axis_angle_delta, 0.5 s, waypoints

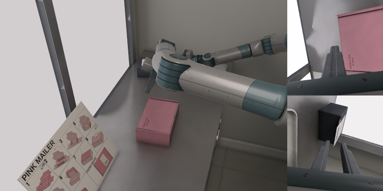R 758 -554 89, 97 -9 -24, 25 8 97, 30. L 715 -91 207, 35 -6 -93, -93 -9 -34, 0. Base. Camera 304 963 1051, 30 -73 -61, -93 -35 -4

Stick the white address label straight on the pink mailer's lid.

right position: 4.5 0.7 -1.5; rotation: 0.23 0.24 -0.94 0.3
left position: 0.0 0.0 0.0; gripper: 0.0
base: 0.0 0.0 0.0
